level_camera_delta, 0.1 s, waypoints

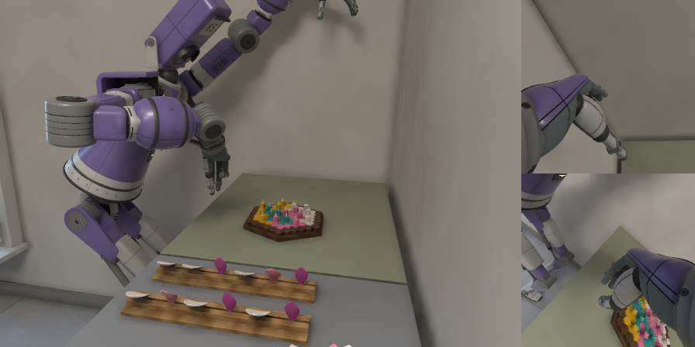R -126 337 1048, 0 100 0, 12 0 99, 22, tips 15 29 124, 24 65 126, 6 66 126, -10 40 66. L 248 -149 1391, 20 95 -23, -97 17 -14, 96, tips 15 12 123, 21 -106 124, 4 -106 125, -13 -107 122. Base. Camera 1251, 0 27 96, 100 -1 0

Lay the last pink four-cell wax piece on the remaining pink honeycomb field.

done
